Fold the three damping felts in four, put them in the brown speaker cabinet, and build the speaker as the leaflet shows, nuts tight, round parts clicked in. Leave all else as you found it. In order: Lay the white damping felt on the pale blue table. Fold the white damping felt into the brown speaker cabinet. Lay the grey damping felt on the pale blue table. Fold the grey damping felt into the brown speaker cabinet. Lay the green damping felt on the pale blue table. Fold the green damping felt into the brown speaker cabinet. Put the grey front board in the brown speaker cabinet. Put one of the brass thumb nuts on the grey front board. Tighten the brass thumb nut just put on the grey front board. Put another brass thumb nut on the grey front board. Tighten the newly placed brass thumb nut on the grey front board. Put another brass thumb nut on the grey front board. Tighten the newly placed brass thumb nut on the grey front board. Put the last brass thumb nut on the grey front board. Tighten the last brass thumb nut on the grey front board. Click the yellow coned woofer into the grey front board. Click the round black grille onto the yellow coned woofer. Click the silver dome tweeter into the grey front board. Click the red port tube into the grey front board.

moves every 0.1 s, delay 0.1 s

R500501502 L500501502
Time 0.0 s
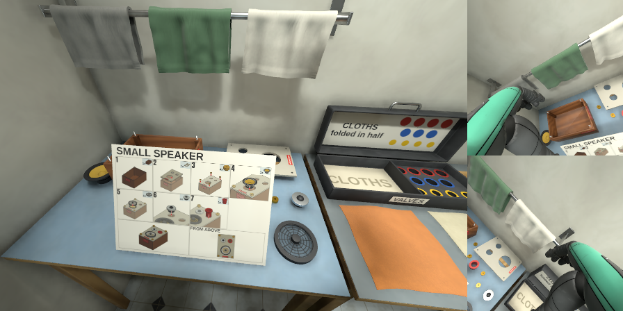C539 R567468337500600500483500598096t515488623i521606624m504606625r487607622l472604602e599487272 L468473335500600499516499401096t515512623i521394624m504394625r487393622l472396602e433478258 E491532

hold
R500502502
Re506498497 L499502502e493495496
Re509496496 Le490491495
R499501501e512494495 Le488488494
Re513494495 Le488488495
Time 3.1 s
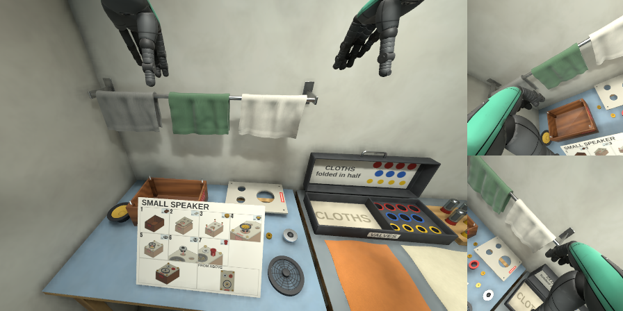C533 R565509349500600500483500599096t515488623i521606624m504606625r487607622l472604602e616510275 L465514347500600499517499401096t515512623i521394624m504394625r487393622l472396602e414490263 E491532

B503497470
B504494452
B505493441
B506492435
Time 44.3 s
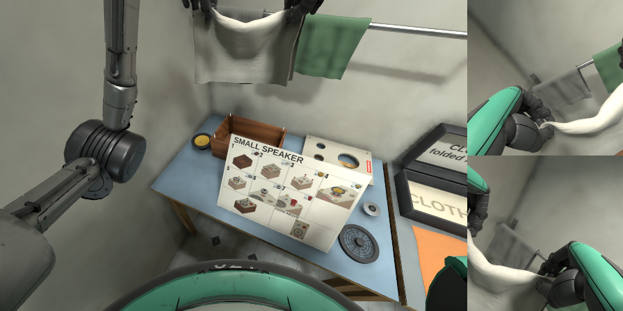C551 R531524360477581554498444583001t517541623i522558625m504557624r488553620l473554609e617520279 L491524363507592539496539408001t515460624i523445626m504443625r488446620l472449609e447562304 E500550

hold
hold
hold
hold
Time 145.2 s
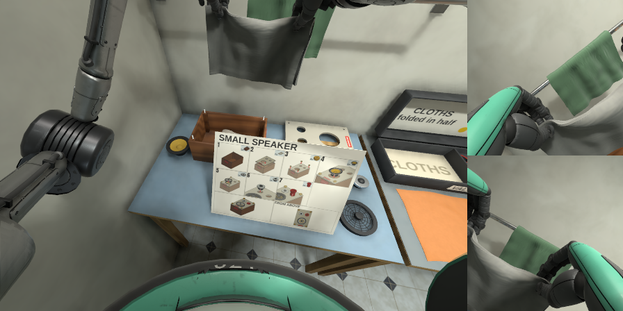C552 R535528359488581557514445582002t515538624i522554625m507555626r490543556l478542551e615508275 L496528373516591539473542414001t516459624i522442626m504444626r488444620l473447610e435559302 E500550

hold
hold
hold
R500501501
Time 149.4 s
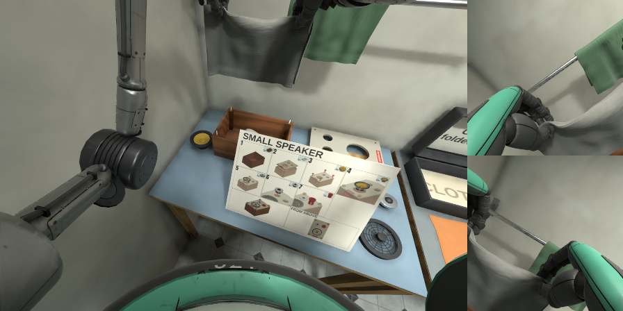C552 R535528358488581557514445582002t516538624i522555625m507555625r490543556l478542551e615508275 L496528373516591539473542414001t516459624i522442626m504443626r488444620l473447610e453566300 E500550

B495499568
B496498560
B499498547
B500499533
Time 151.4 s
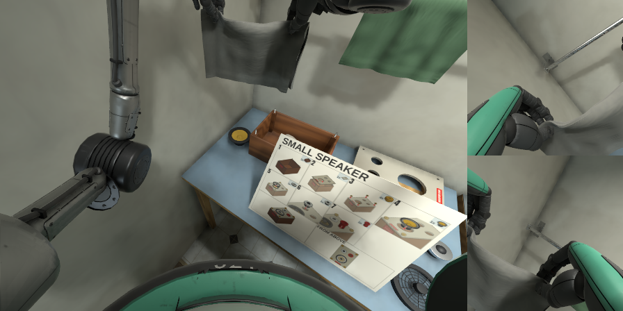C553 R532531357489581557515445582002t516538624i522555625m507555625r490543556l478542551e611507276 L493531372516591539471542414001t515459624i522443626m504443626r488444620l473448610e446569298 E500550

R484541490499504496500 L489542498499505500500e468517486
R483542489499504496500 L489543498499506500500e477520483
R483544488498504495500 L490545498499506501500
R484545488498504495500 L490544498500506501500
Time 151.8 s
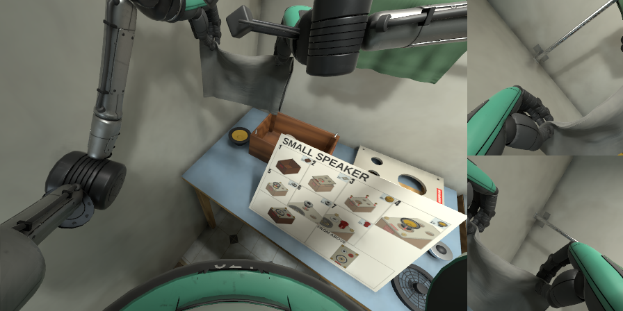C553 R527546352497582556516445582002t516538624i522555625m507555625r490543556l478542551e605508283 L490546370518591538465542416001t515459624i522443626m504443626r488444620l473448610e432577292 E500550

R484544489498504496500e480508520 L490544498500506501500
R484544489499504496500e478509520 L490544498500506501500
R487542491499504496500e482511517 L491543499499505500500
R491541495499503497500e486517514 L494542501499503500500
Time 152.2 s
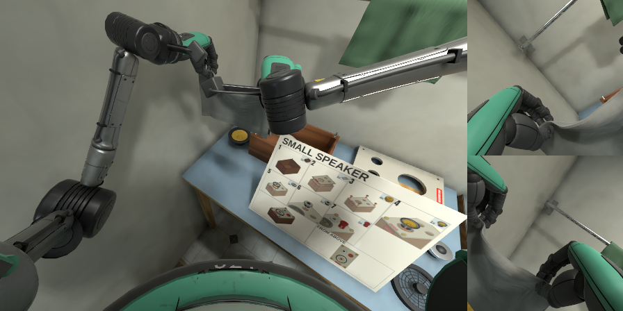C553 R521564347505584555518445582002t516538624i522555625m507555625r490543556l478542551e593511294 L486564369519591536457541419001t515459624i522442626m504443626r488444620l473448610e426586282 E500550

R496539500e494518509 L498539503500502500500
R500537503e499516505 L501537504
R502537504e502515503 L502538505
R502536504e501518503 L502536505
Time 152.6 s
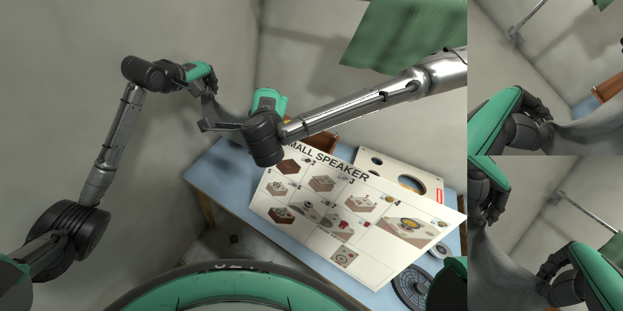C553 R520580346509584554518445582002t516538624i522555625m507555625r490543556l478542551e587518300 L486579370521591535455541421001t515459624i522442626m504443626r488444620l473448610e424592274 E500550

R501536505e502517503 L501536505
R501535505e501516502 L501535505e505505497
R502537504e501518502 L502539504e507508493
R502534505e502517501 L501534505
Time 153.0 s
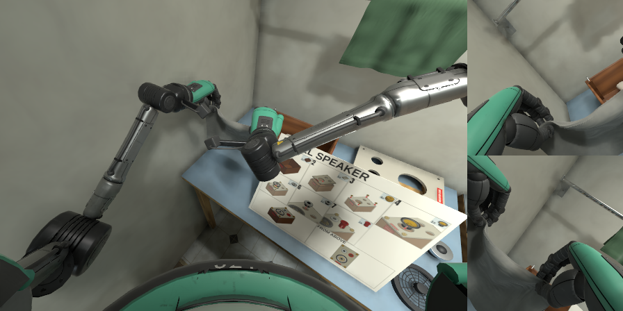C553 R521594348509584554518446582002t516538624i522555625m507555625r490543556l478542551e584525302 L487594371520591535455540421001t515459624i522442626m504443626r488444620l473448610e424595270 E500550

R502535504e500517501 L502535504
R502533504e504522499 L501533504
R501524503e508520497 L501525504
R500517502e510516496 L500517503
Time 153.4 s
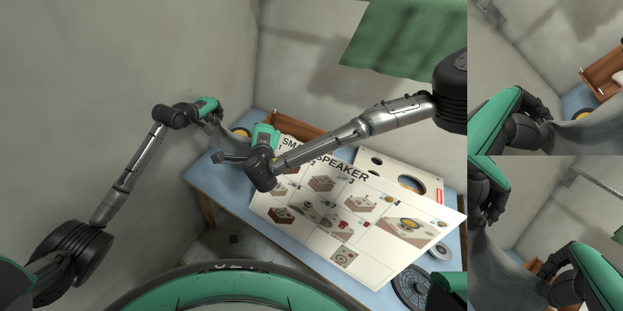C553 R522608350509584554519445582002t516538624i522555625m507555625r490543556l478542551e582535304 L488608373520591535455541421001t515459624i522442626m504443626r488444620l473448610e426597266 E500550

R499508502e508506497 L500509501
R499503501
hold
hold
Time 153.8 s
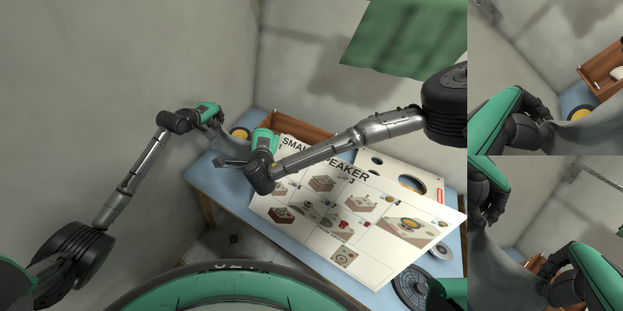C553 R522612350508584554519446582002t516538624i522555625m507555625r490543556l478542551e583539303 L488612374520591535455541421001t515459624i522442626m504443626r488444620l473448610e427598265 E500550

hold
hold
R498502501 L498502501
L497502500
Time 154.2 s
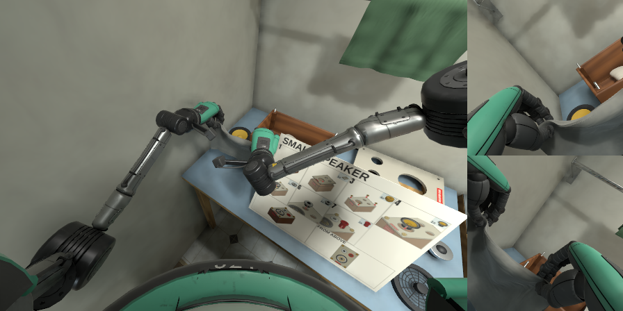C553 R523612350508584554519446582002t516538624i522555625m507555625r490543556l478542551e583539303 L488612374520591535455541421001t515459624i522442626m504443626r488444620l473448610e427598266 E500550

hold
R498501500
hold
hold
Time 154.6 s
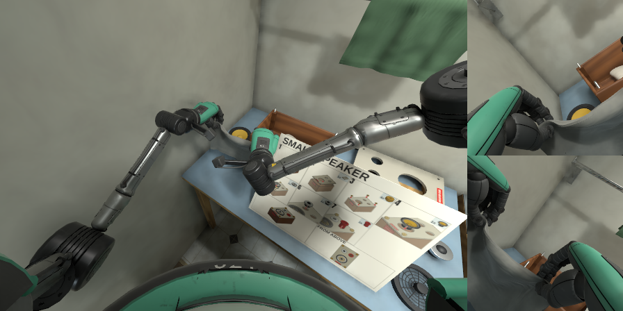C553 R522612350509584554519446582002t516538624i522555625m507555625r490543556l478542551e582539303 L488612374521591535455541421001t515459624i522442626m504443626r488444620l473448610e426598265 E500550

hold
hold
hold
hold
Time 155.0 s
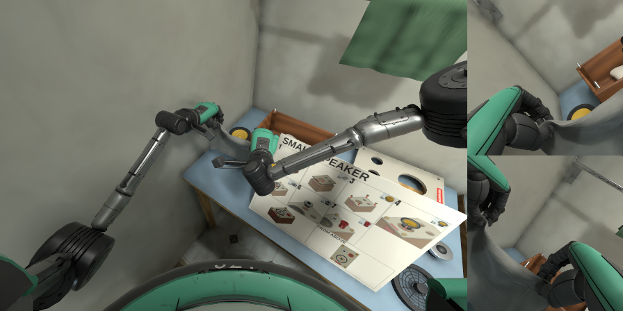C553 R522612350508584554519446582002t516538624i522555625m507555625r490543556l478542551e582539303 L488612373520591535455541421001t515459624i522442626m504443626r488444620l473448610e426598265 E500550

hold
hold
R498503499 L498503499
R497506497 L496506497
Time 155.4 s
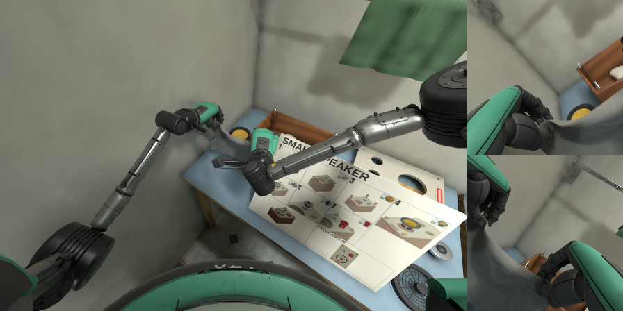C553 R522612350508584554519446582002t516538624i522555625m507555625r490543556l478542551e582539303 L488612373520591535455541421001t515459624i522442626m504443626r488444620l473448610e426598265 E500550

R494509494 L494510495
R492512492 L493512492
R492514491 L492514490
R492515490 L491515490500500501500
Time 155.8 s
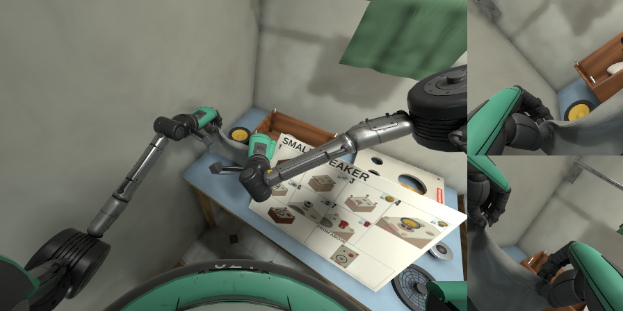C553 R520615347508584554519446582002t516538624i522555625m507555625r490543556l478542551e580542304 L486615371520591535455541421001t515459624i522442626m504443626r488444620l473448610e425599263 E500550

R491514489 L491515490
R491515489e495509500 L491515490
R491515489e493508500 L491515489
R491515490e494508500 L491515489
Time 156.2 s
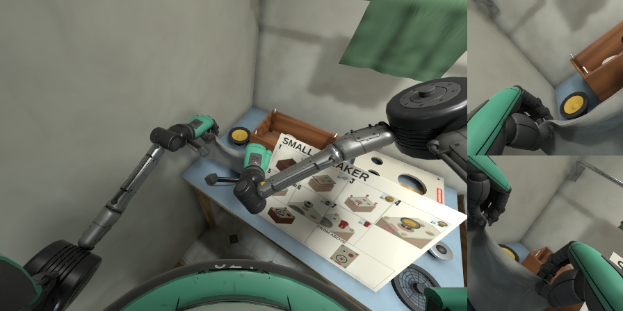C553 R517621342509584554519446582002t516538624i522555625m507555625r490543556l478542551e576547304 L483621366520591536455541421001t515459624i522442626m504443626r488444620l473448610e422600257 E500550

R491515489 L491515490
R491515489e500516497 L491516490
R491514490e503520494 L492514490
R491515490 L491515489
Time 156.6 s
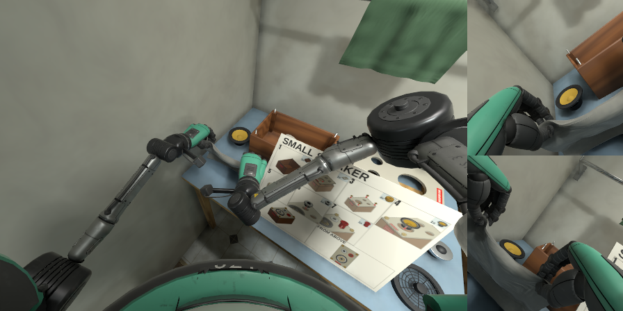C553 R514627338509584554519446582002t516538624i522555625m507555625r490543556l478542551e572552304 L480627362520591535455541421001t515459624i522442626m504443626r488444620l473448610e419600252 E500550

R491514490 L491515490
R491515489 L491516489
R491515489 L490515489
R491515489 L490514490
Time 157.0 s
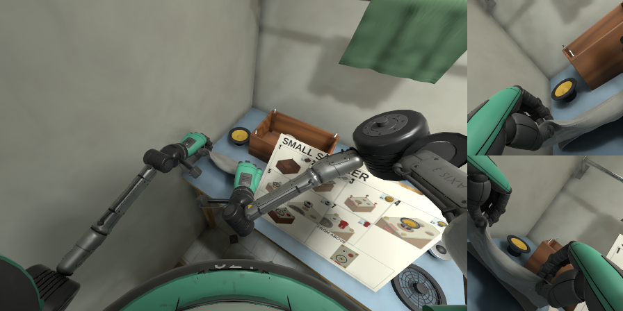C553 R511633333509584554519446582002t516538624i522555625m507555625r490543556l478542551e570560303 L477632357520591536455541421001t515459624i522442626m504443626r488444620l473448610e416600247 E500550

R490514489e498514494 L491515490
R491514489e501518492 L491515489
R491514489e501517492 L491515489
R491515489e501518491 L491515489
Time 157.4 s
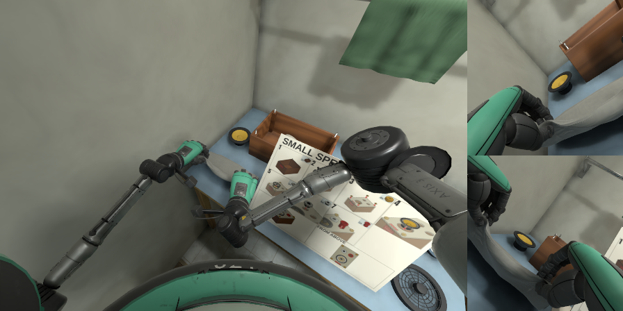C553 R507638328509584554519446582002t516538624i522555625m507555625r490543556l478542551e567566300 L473638352520591536455541421001t515459624i522442626m504443626r488444620l473448610e413599242 E500550

R491514489e503518489 L491514490
R491515489e504520487 L491515489
R491515489e504520486 L491515489
R491515489e504520485 L491516489
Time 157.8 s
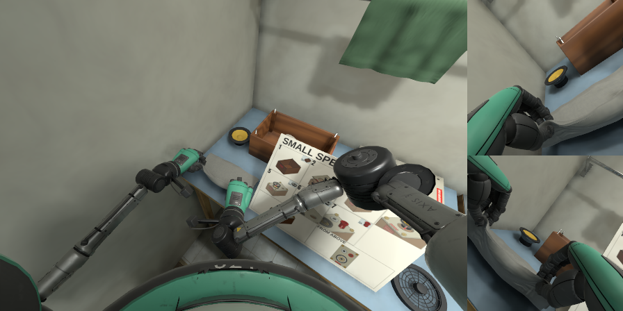C553 R504643324509584554519446582002t516538624i522555625m507555625r490543556l478542551e565575296 L470643347520591536455541421001t515459624i522442626m504443626r488444620l473448610e410598238 E500550

R491514490e504518485 L491515491
R492513491e504517486 L492514491
R494511493e505513488 L493511493
R496508495e506508491 L496508495
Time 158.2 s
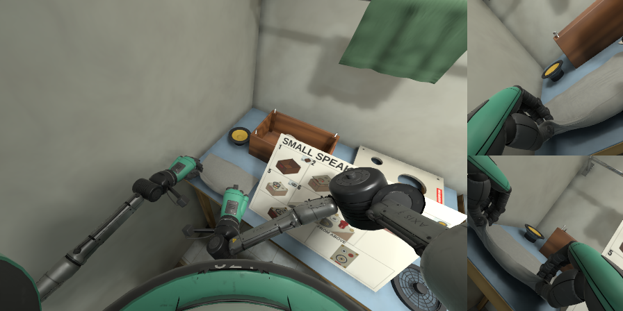C553 R501648319509584554519446582002t516538624i522555625m507555625r490543556l478542551e564583289 L467648343520591536455541421001t515459624i522442626m504443626r488444620l473448610e408597235 E500550

R497504499e506503496 L497505498
hold
hold
hold
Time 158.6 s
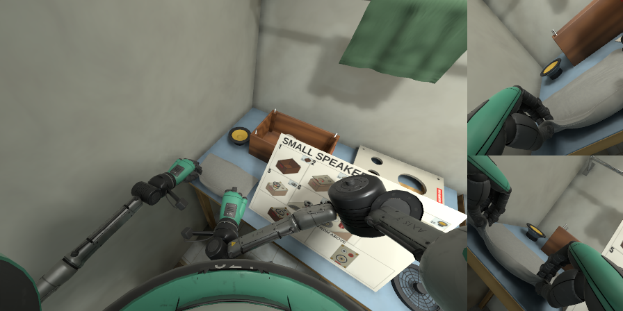C553 R500650319509584554519446582002t516538624i522555625m507555625r490543556l478542551e564586287 L466650342519591536455541421001t515459624i522442626m504443626r488444620l473448610e407597234 E500550

hold
Rt502524490i499490496m499489494r500500501 Lt502478490i498513495m500507497r500498501l499497500
Rt500506497i501502499m499502498r500499502l500499501 Lt501496497i499500498m500496499r500491502l498490501
Rt499486500i501517500m500517500r500499505l501498505 Lt500516501i500486500m500484500r500485501l498479501
Rt499478500i501521500m500521500r500498505l501498508 Lt500524501i500482500m500484500r500482500l500481500
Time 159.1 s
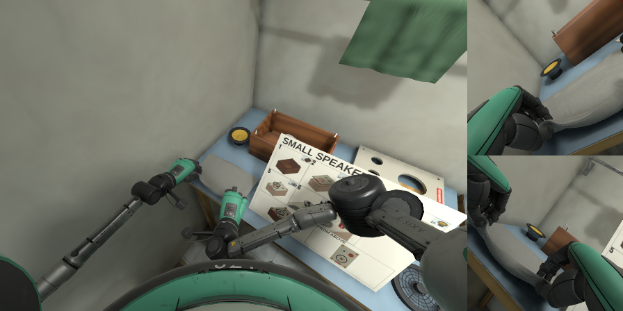C553 R500649319509584554519446582004t516539623i523557625m506557625r490542557l478541552e564586287 L466649342519591536455540421004t515460623i521441625m504440625r488438622l471441610e407597234 E500550

Rt499477501i500519501m500518501r500499504 Lt500525501i500483500m500485500r500488500l501487499
Rt500488500i500508500m500508500 Lt500513500i500492500r500493500l502491499
Rt500497500r500500502 Lt500504500i500498500l501494499
R499502500r500500502 Lm500499500
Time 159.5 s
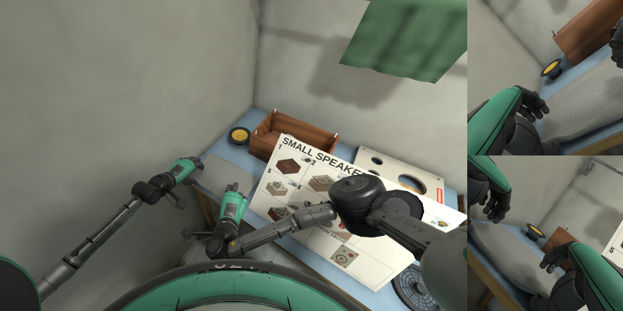C553 R500649319509584554519446582046t515516624i524577625m507577625r490541562l479539559e564586287 L466649342519591535455540421046t515484624i521423625m504423625r488423622l472423610e407597234 E500550

Rr500500502 Lt500499500
Rr500500502
L499501501
R499501500r500499501
R499500500r500499501
L499501500
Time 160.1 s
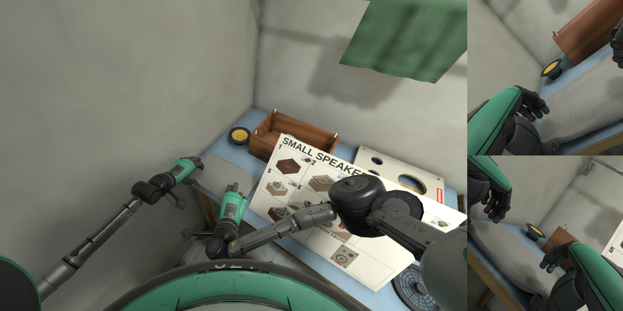C553 R500650318509584554519446582045t515517624i524577625m507577625r490540566l479539559e564586287 L466649342519591535455540421046t515483624i521423625m504423625r488422622l472420609e407597234 E500550

R499500500 L499500500
hold
L498501500
R499501501 L498501500
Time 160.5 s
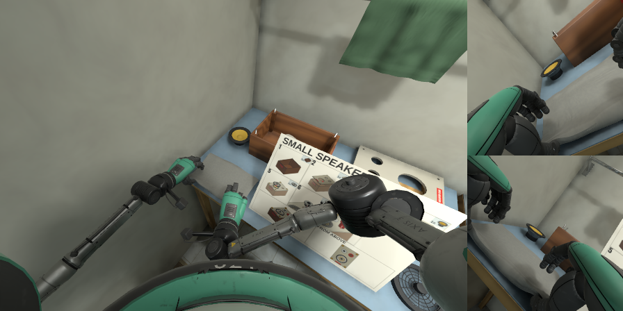C553 R500649318509584554519446582045t515517624i524577625m507577625r490540566l479539559e565586287 L466649342520591535455540421046t515483624i521423625m504423625r488422622l472420609e407597233 E500550

R499501500
hold
R499501500
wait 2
R498498499t500494500i500506500m500506500 L498498499
R498494496t500492500i500507500m500507500 L497493497
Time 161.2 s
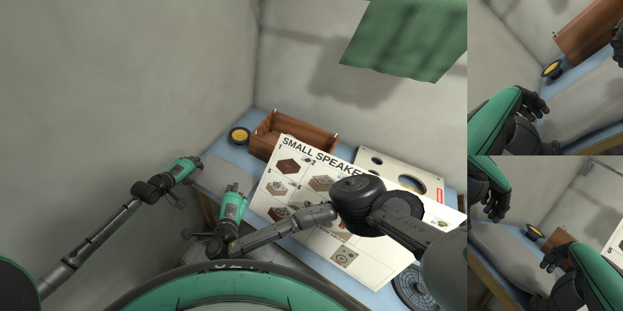C553 R501649318509584554519446582045t515517624i524577625m507577625r490540566l479539559e565586287 L466649342519591535455540421046t515483624i521423625m504423625r488422622l472420609e407596233 E500550

R497487492 L495486494
R497483489t500497500 L494482492
R496481491499498500500 L494481491
R496482495498495500500e512487509 L494486490
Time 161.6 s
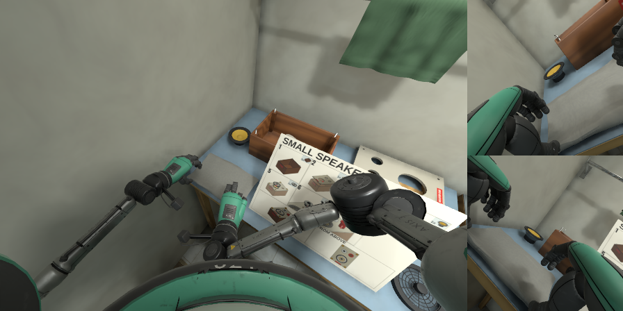C553 R500644315509584554518446582060t515509624i524584625m507584625r490540566l479539559e565585287 L465643340520591536455541421046t515483624i521423625m504423625r488422622l472420609e404595230 E500550

R497485502496492499500 L494491491
R497488508494490499500 L494496491499499500500
R497490511492488499500 L495500490
R497490512492487499500 L495500490500499499500
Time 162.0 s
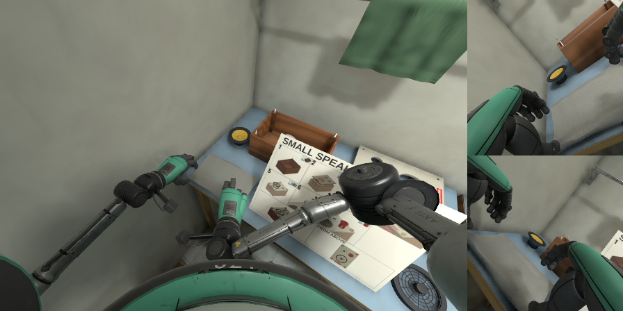C553 R499637315504587550510450586060t515509624i524584625m507584625r490540566l479539559e570580291 L463638335519592535455540420046t515483624i521423625m504423625r488422622l472420609e402593226 E500550

R497490512493486499500 L494500491500499499500
R496490513493487499500 L495500491500498500500
R496490513493487499500e523473507 L494501491
R496491513492487499500 L495501490500499500500
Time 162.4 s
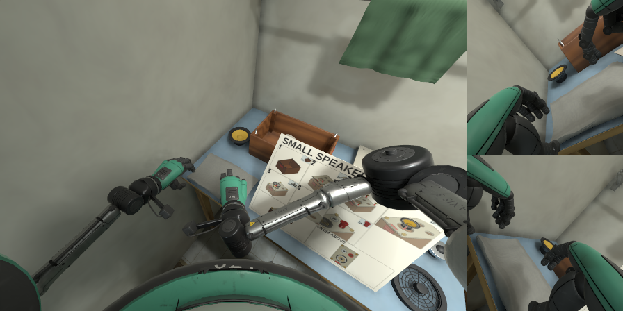C553 R497632319497591541492459591060t515509624i524584625m507584625r490540566l479539559e578571295 L461637331519591536457540419046t515483624i521423625m504423625r488422622l472420609e401591221 E500550

R497493513493487498500 L494501491500499499500
R496495514493487498500 L496501492500498499500
R496498514493486497500 L496502493500498500500
R496501515494486497500 L496503493500498500500
